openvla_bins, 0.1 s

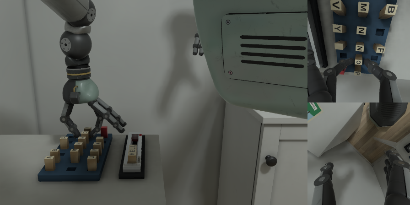R 203 -186 946, -1 96 27, -62 21 -76, 126, tips 0 -75 145, 23 74 147, 0 74 147, -23 74 147. L -188 79 735, 2 96 27, -100 3 -2, 25, tips 0 22 146, 23 -102 129, 0 -20 146, -23 -103 129. Base. Camera 325, 1 -96 -27

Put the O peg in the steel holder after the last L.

128 128 128 128 128 128 255 128 128 128 128 128 128 128 128 128 128 128 128 128 128 128 128 128 128 37 128 123 127 128 127 127 128 133 128 128 128 128 128 128 128
